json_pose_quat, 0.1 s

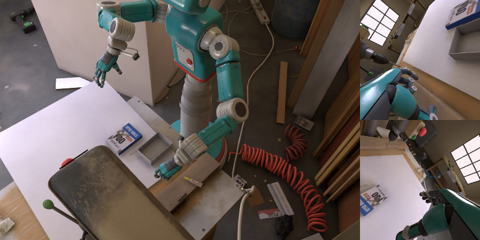R 415 -15 258, 0 0 -100, 100 0 0, 63, tips 10 -8 81, 14 69 82, 3 70 83, -8 70 80, -19 69 68. L 456 281 64, 5 -1 -100, -91 40 -6, 33, tips 10 -2 74, 10 -60 74, 4 -29 49, -6 -26 43, -14 -26 39. Camera 772 647 1038, -42 -41 -81, -71 70 1
{"right": {"position": [0.415, -0.015, 0.258], "rotation": [0.000, 0.707, 0.707, -0.002], "gripper": 0.063, "thumb": [0.010, -0.008, 0.081], "index": [0.014, 0.069, 0.082], "middle": [0.003, 0.070, 0.083], "ring": [-0.008, 0.070, 0.080], "little": [-0.019, 0.069, 0.068]}, "left": {"position": [0.456, 0.281, 0.064], "rotation": [0.018, -0.546, 0.837, -0.021], "gripper": 0.033, "thumb": [0.010, -0.002, 0.074], "index": [0.010, -0.060, 0.074], "middle": [0.004, -0.029, 0.049], "ring": [-0.006, -0.026, 0.043], "little": [-0.014, -0.026, 0.039]}}

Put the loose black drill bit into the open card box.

{"right": {"position": [0.415, -0.015, 0.259], "rotation": [0.000, 0.707, 0.707, -0.001]}, "left": {"position": [0.458, 0.320, 0.058], "rotation": [0.008, -0.639, 0.769, -0.008], "gripper": 0.034, "thumb": [0.010, -0.001, 0.074], "middle": [0.005, -0.029, 0.049], "little": [-0.013, -0.026, 0.039]}}
